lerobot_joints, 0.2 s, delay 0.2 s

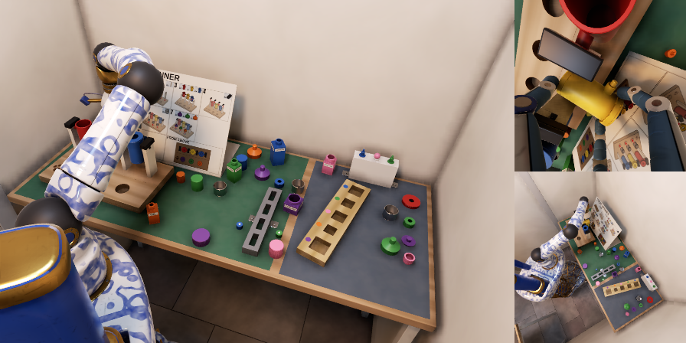R joints -125 -59 -114 82 -53 76 58, 561 -167 117, -4 2 -100, 72 -70 -4, 83, tips 0 -74 146, 33 18 148, -33 19 148. Torso joints 532. Base. Camera -513 -164 838, 69 -31 -66, -37 -93 5
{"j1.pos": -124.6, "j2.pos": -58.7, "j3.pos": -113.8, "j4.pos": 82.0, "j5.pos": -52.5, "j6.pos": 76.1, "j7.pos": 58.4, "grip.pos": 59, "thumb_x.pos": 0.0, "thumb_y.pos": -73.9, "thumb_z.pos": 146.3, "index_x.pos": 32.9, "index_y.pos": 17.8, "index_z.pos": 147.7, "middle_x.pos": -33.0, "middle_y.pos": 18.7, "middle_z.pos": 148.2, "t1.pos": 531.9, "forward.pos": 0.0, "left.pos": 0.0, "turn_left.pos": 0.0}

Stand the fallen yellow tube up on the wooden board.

{"j1.pos": -119.8, "j2.pos": -48.8, "j3.pos": -109.8, "j4.pos": 94.1, "j5.pos": -57.1, "j6.pos": 67.9, "j7.pos": 62.6, "grip.pos": 48, "thumb_x.pos": 0.0, "thumb_y.pos": -72.8, "thumb_z.pos": 146.6, "index_x.pos": 26.1, "index_y.pos": 16.4, "index_z.pos": 146.5, "middle_x.pos": -26.1, "middle_y.pos": 17.1, "middle_z.pos": 146.9, "t1.pos": 531.9, "forward.pos": 0.1, "left.pos": 0.1, "turn_left.pos": 0.0}
